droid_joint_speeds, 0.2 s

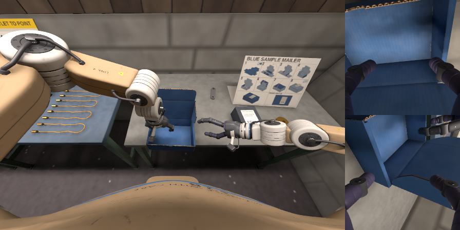R joints 59 67 -96 126 -10 -7 57, 347 -149 951, 37 77 -53, 21 48 85, 74, tips 0 -46 146, 0 45 147. L joints 95 1 -109 102 -69 -13 92, 363 51 916, 21 -6 -97, 15 99 -3, 71, tips 0 44 146, 0 -44 147. Torso joints 555. Base. Head 0 54. Camera 90 -5 1414, 58 0 -81, 0 -100 0

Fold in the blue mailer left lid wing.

[0.83, -1.03, -0.20, 0.61, -1.33, -1.89, 0.99, 0.42, 0.000, 0.000, 0.000, 0.000, 0.000, 0.000, -0.08, 1.57, 0.20, 0.83, 0.73, 0.06, -0.79, 0.50, 0.000, 0.000, 0.000, 0.000, 0.000, 0.000, -0.020, 0.000, 0.001, 0.00, 0.00, 0.00]
